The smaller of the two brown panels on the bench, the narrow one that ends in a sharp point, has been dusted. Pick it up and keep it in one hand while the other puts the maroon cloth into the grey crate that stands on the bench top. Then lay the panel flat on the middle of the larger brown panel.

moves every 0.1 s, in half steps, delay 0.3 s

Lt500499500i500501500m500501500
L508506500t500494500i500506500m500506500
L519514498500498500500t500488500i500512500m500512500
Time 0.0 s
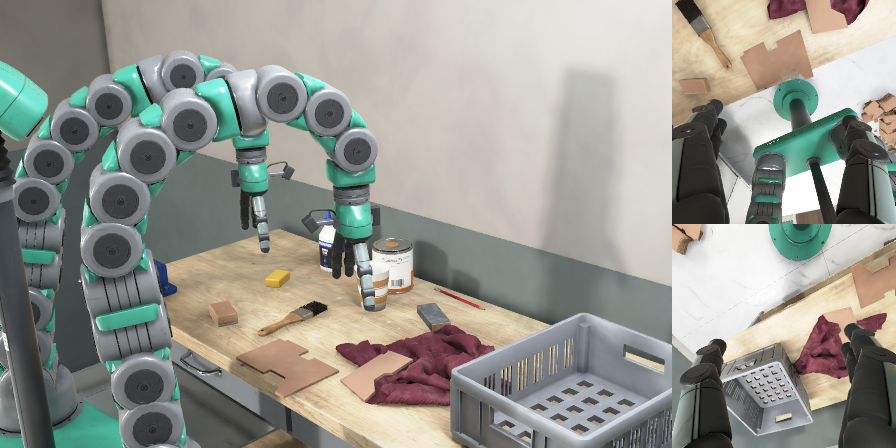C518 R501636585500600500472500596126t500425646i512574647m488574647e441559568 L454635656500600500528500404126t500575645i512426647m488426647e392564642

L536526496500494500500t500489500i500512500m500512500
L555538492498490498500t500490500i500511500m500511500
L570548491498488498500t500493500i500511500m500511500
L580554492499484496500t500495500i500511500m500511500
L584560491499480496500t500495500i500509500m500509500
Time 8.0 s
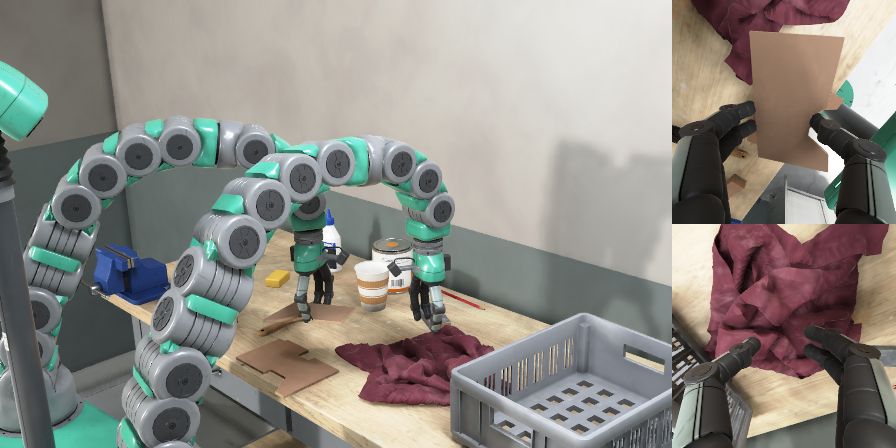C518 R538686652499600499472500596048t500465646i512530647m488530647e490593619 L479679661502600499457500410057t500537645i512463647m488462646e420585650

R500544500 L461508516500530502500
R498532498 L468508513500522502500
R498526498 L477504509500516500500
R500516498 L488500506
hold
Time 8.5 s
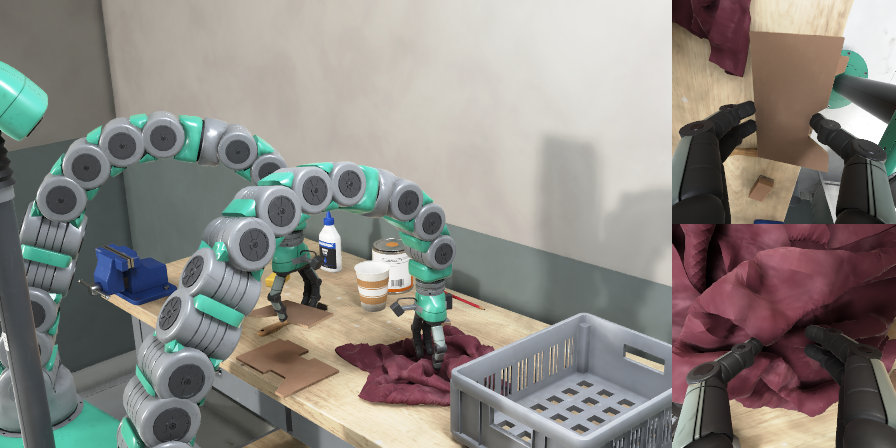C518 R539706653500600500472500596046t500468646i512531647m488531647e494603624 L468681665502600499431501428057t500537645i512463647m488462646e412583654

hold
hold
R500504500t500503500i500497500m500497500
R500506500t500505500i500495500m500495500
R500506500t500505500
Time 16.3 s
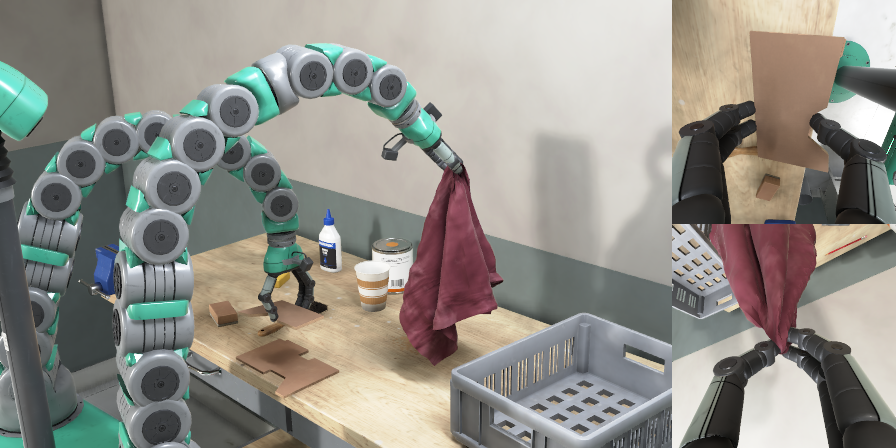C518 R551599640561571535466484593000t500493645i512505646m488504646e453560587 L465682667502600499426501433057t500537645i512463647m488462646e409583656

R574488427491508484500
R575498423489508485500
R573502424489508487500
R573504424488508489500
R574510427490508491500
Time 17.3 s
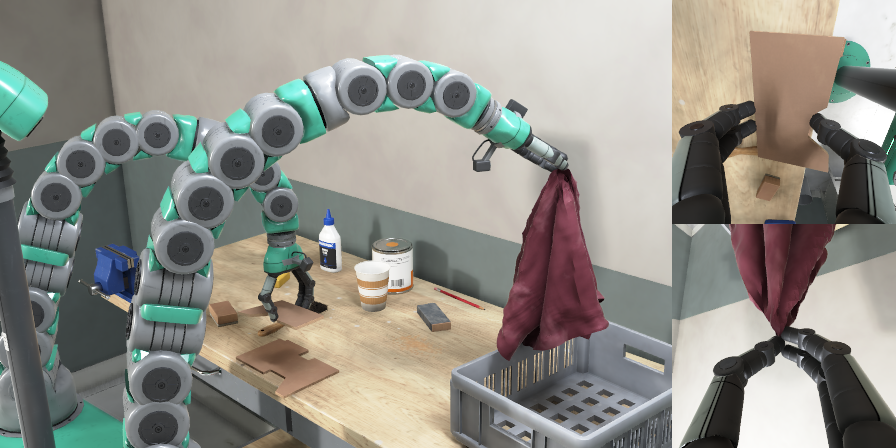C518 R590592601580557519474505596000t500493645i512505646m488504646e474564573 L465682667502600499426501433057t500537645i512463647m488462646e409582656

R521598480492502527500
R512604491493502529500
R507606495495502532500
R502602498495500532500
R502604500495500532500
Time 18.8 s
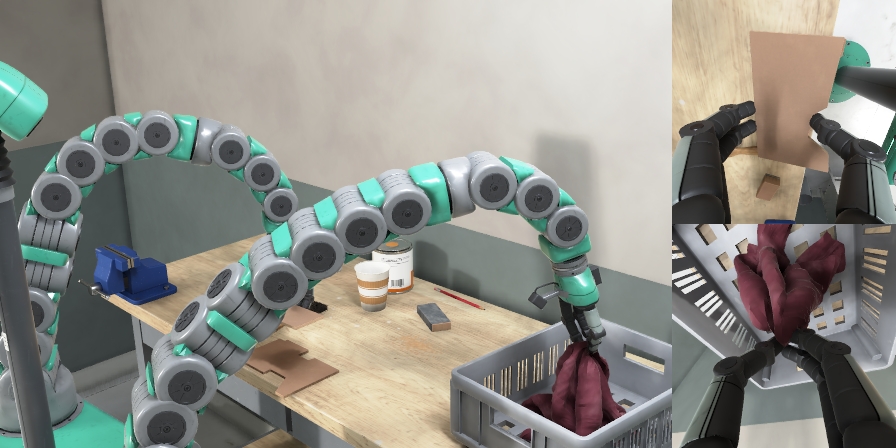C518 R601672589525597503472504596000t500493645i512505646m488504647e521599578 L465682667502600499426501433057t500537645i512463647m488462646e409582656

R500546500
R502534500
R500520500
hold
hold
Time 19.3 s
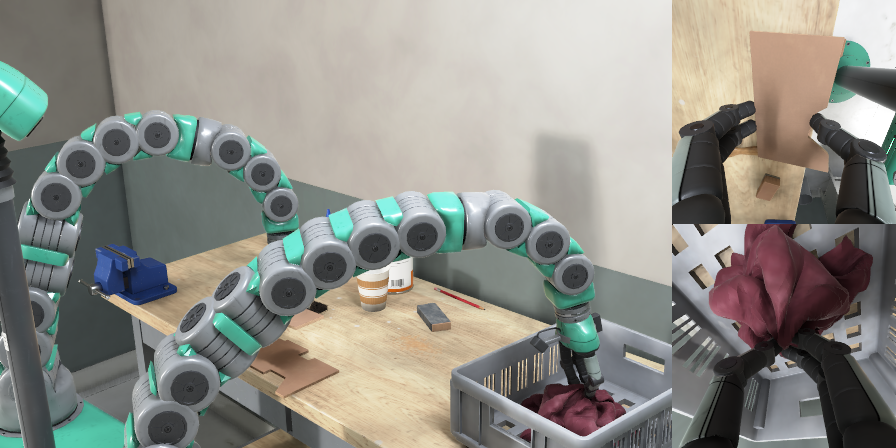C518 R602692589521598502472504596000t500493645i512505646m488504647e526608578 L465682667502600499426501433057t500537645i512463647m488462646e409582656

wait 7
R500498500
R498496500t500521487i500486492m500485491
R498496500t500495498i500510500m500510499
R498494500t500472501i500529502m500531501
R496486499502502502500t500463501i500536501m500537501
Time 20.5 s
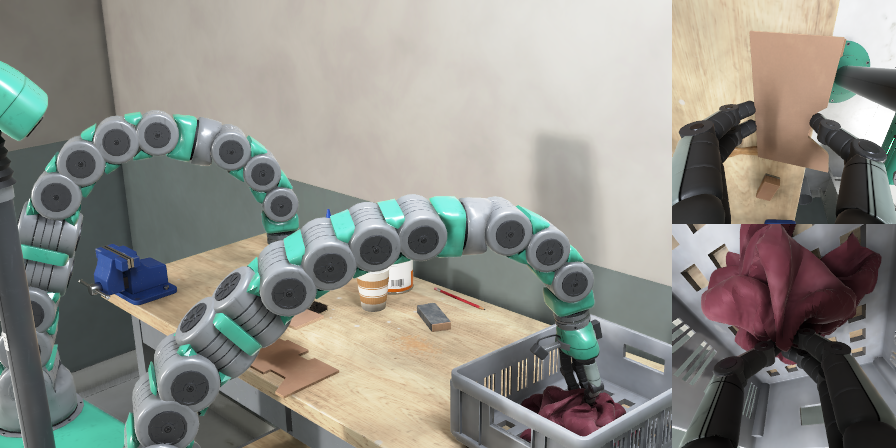C518 R602694589521598502472504596000t500493645i512505646m488504647e527609578 L465682667502600499426501433057t500537645i512463647m488462646e409583656

R494474499t500468501i500529500m500531500 L500502500
R488452499t500485500i500516499m500516499 L500514500
R482430498t500495500 L500530500
R472412496 L498554500
R463406493 L496574499
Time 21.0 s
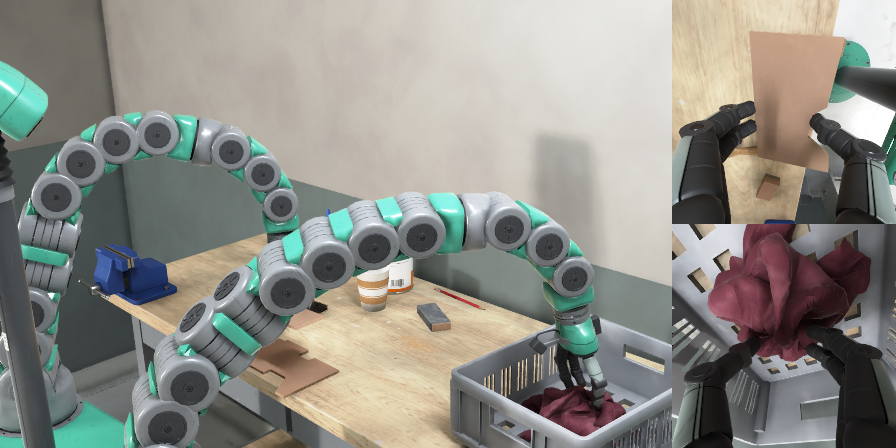C518 R601691589520598503473503596059t500461646i512536647m488537647e526607578 L465682667502600499426501433057t500537645i512463647m488462646e409583656

R450408493500500498500 L498582500500500498500
R443414491501500496500 L500578500
R435428489 L500562500
R436444491500500498500 L498544500
R450460493e446460496 L500528500
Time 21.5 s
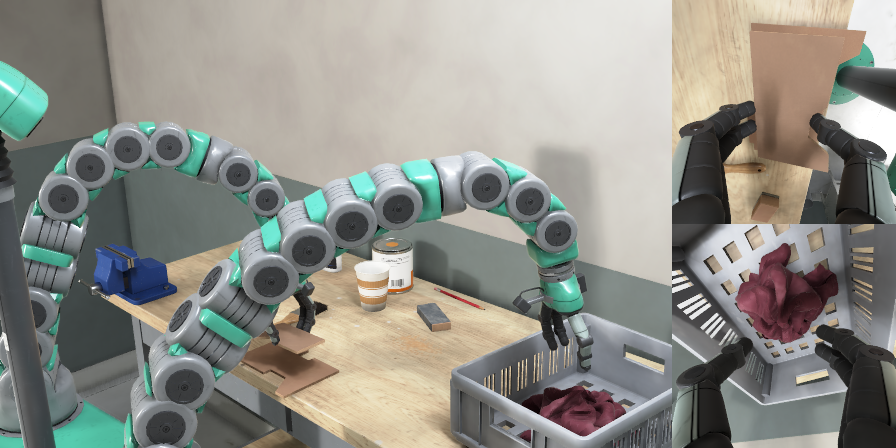C518 R592669587521598503473503596070t500456646i512543647m488543647e515593576 L465698666502600499426501433057t500537645i512463647m488462646e414590657

R466474494e465474500 L500520500
R484490498 L500510500
R496498501
L500502500
hold
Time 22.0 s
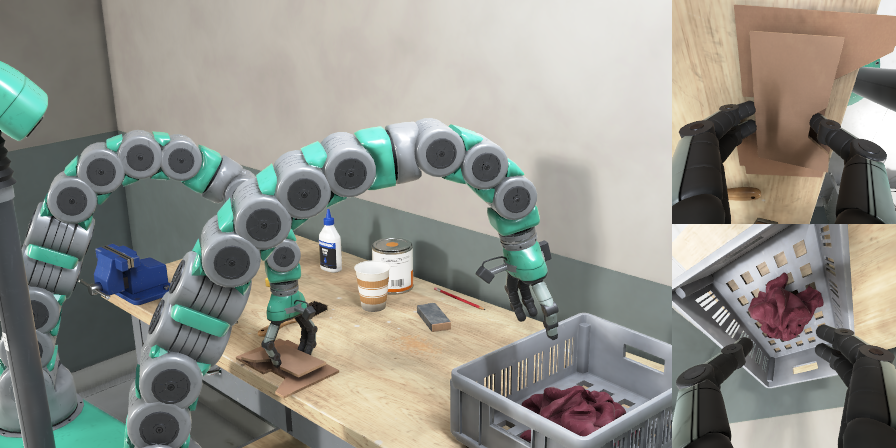C518 R577655585524597503473503596070t500456646i512543647m488543647e499580573 L465709666502600499426501433057t500537645i512463647m488462646e419596658

Lt500490499i500508499m500508500
L500500500t500497500i500503500m500503500
L500498500t500501500i500499500m500499500
L500496500t500501500i500499500
L500492500t500501500i500498500m500498500
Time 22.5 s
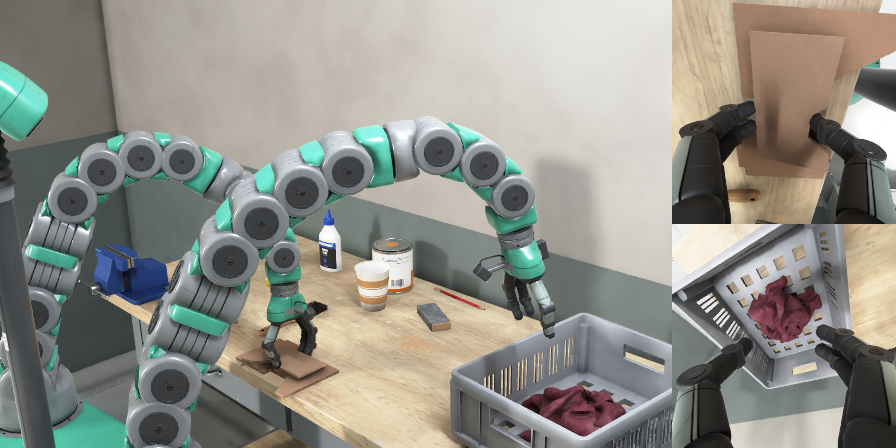C518 R577654585523597503473503596070t500456646i512543647m488543647e498580573 L465709666502600499426501433057t500537645i512463647m488462646e419596658

L500478500t500502500i500497500m500498500
L500460500t500507500i500494500m500494500
L498436500t500512500i500490500m500489500
L494416499t500515500i500486500m500485500
L484404496t500514500i500486500m500486500
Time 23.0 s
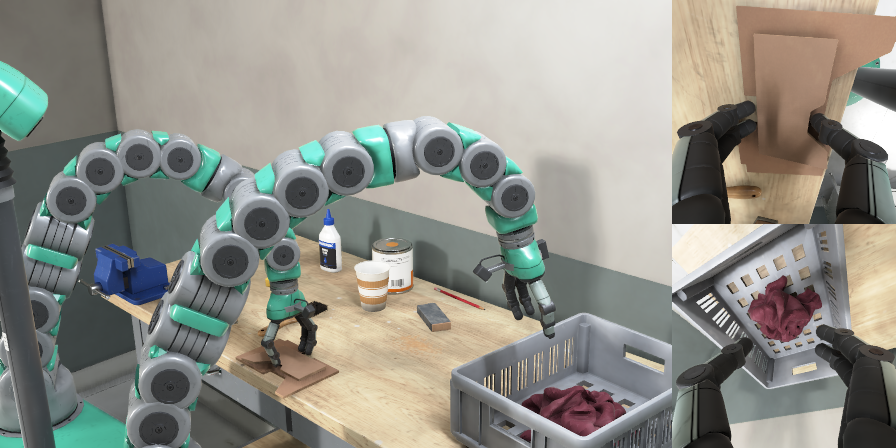C518 R577654585523597503473503596070t500456646i512543647m488543647e499580573 L465707666503600499426501433062t500539646i512460647m488460646e418595658

L475402494m500492500
L469412493m500496500e446454496
L467426492
L471444493
R500500500500500498500 L481464496
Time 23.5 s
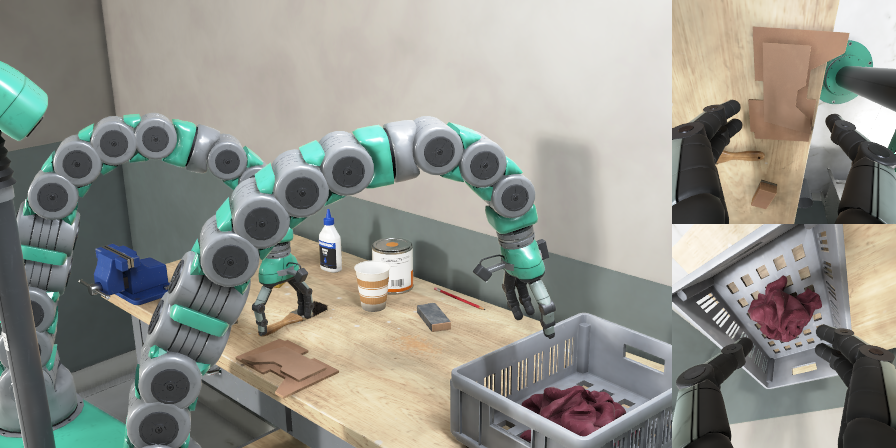C518 R577654585523597503473503596070t500456646i512543647m488543647e499580573 L462685666503600499426502433097t500557646i512443647m488443647e407582655

L490484498
hold
hold
hold
hold
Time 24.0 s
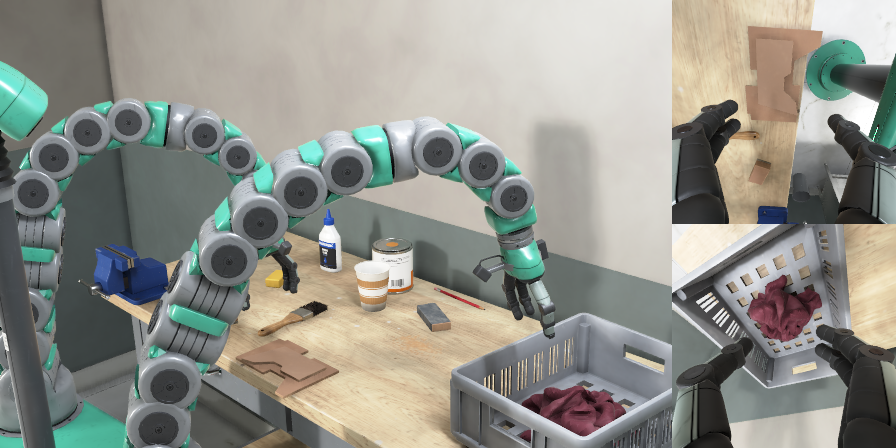C518 R577655585524597504473503596070t500456646i512543647m488543647e498579573 L456672664503600499426502433100t500559646i512442647m488442647e397576653

hold
hold
hold
hold
hold
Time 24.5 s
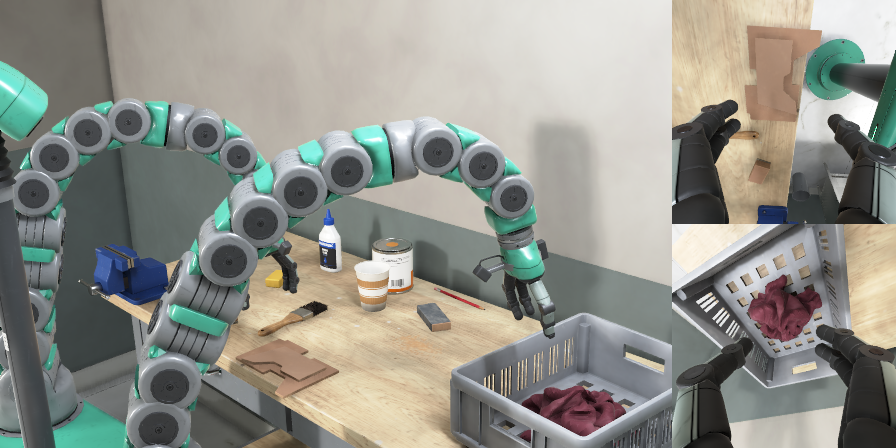C518 R577654585524597504473503596070t500456646i512543647m488543647e498579573 L456672664503600499426501433100t500559646i512442647m488442647e397576653

hold
hold
hold
hold
hold
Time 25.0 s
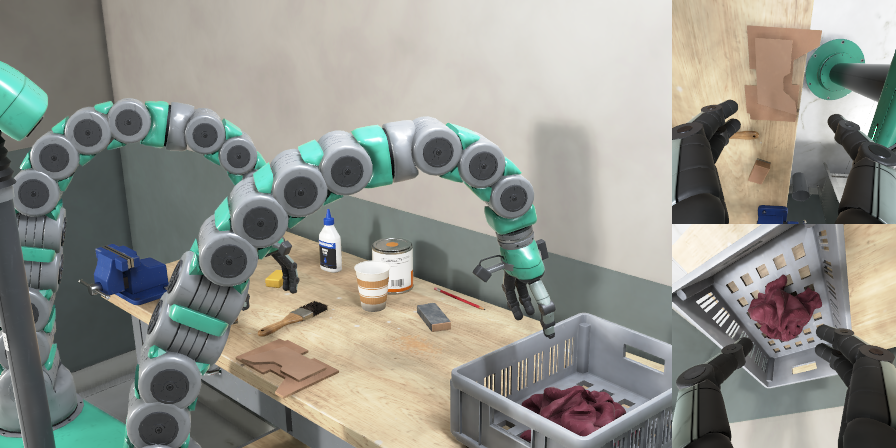C518 R577654585524597504473503596070t500456646i512543647m488543647e498579573 L456672664502600499426501433100t500559646i512442647m488442647e397576653

done
